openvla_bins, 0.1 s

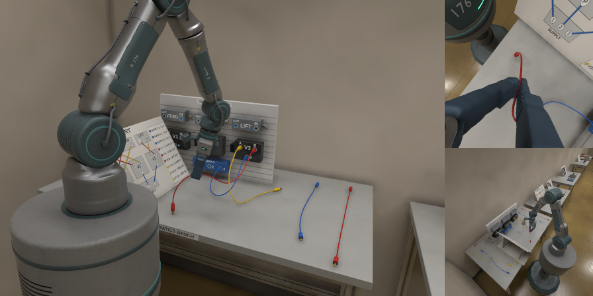R -92 98 1148, -29 91 30, 4 -30 95, 2. Base. Camera 593, 3 -95 -31

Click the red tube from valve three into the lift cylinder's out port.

132 136 130 128 137 131 0 128 128 128
